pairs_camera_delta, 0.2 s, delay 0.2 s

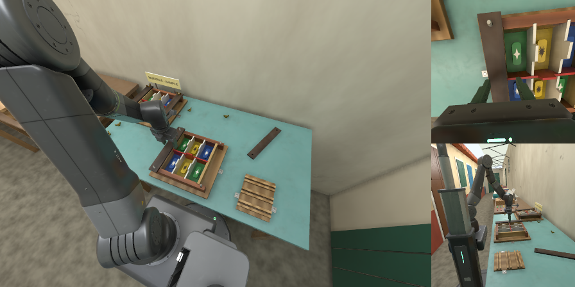R -231 2 735, 0 56 83, 93 31 -21, 56. Base. Head -68 56. Camera 710, 0 -56 -83

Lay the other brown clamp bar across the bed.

position x=+108 y=-20 z=-2 rotation rx=-0.2 ry=+1.9 rz=+3.3 | head pan=+0.1 tilt=+0.0
